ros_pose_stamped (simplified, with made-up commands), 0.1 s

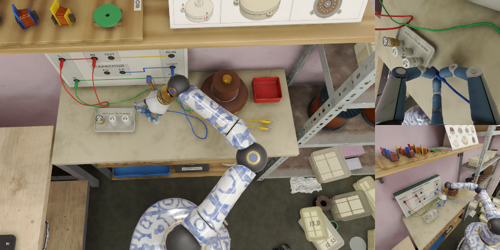R 554 88 42, 8 54 -84, -10 -83 -54, 10, tips 0 -13 131, 12 6 132, -12 6 132. Base. Camera 55 -16 1129, 36 -4 -93, -13 -99 -1
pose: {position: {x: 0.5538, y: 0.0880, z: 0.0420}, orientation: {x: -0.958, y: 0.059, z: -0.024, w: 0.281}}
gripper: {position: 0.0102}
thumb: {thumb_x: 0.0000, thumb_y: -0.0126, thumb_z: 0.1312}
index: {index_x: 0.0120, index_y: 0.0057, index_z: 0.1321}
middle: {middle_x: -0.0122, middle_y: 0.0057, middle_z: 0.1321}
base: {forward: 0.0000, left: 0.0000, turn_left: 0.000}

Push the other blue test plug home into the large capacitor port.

pose: {position: {x: 0.5574, y: 0.0837, z: 0.0679}, orientation: {x: -0.948, y: 0.119, z: -0.051, w: 0.291}}
gripper: {position: 0.0000}
thumb: {thumb_x: 0.0000, thumb_y: -0.0107, thumb_z: 0.1303}
index: {index_x: 0.0050, index_y: 0.0037, index_z: 0.1271}
middle: {middle_x: -0.0052, middle_y: 0.0027, middle_z: 0.1271}
base: {forward: 0.0001, left: 0.0000, turn_left: 0.000}
